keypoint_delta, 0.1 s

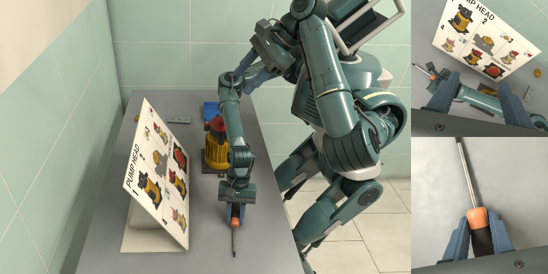R 111 792 643, -2 95 -31, -99 2 12, 27. L 102 349 707, -58 82 4, -29 -25 92, 55. Base. Camera 808, 2 59 80, 100 -3 0

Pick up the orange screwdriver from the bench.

R498480502476500501528500495 L500500500 B500500500
